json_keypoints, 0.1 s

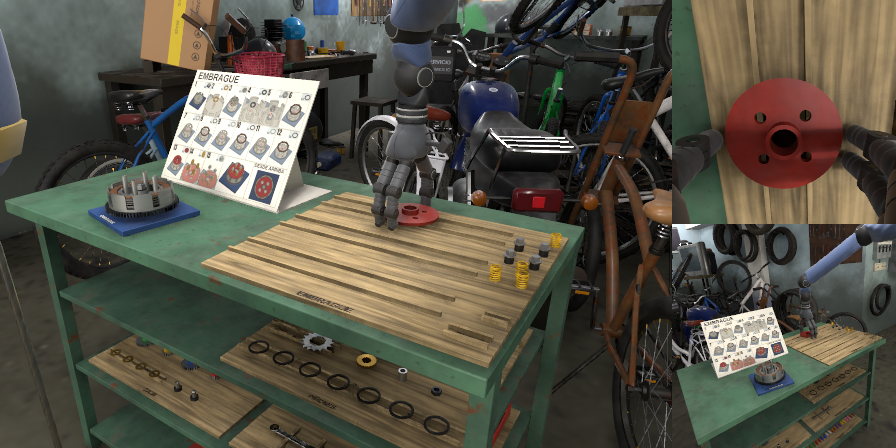R 849 -393 31, -1 0 -100, -90 43 0, 125, tips 0 -74 176, 15 73 178, -15 73 178. Base. Camera -171 -511 403, 90 24 -37, 25 -97 0
{"arm": {"points": [849.5, -393.1, 150.9, 914.3, -424.0, 30.6, 783.4, -362.3, 31.2], "thumb": [0.0, -74.3, 176.4], "index": [15.2, 72.7, 178.1], "middle": [-15.2, 73.0, 178.1]}, "base": [0.0, 0.0, 0.000]}

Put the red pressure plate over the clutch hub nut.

{"arm": {"points": [849.6, -393.1, 150.9, 913.0, -423.2, 30.6, 785.1, -362.9, 31.2], "thumb": [0.0, -68.9, 177.4], "index": [15.2, 67.3, 179.0], "middle": [-15.2, 72.8, 177.5]}}
